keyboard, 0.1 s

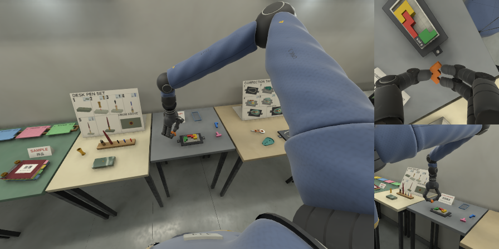R -95 606 562, 0 100 1, -51 1 -86, 17, tips 0 -22 159, 15 17 160, -15 17 160. Camera 1443, 0 68 73, 100 0 0

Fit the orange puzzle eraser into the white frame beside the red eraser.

> d7 r2 q9 x15
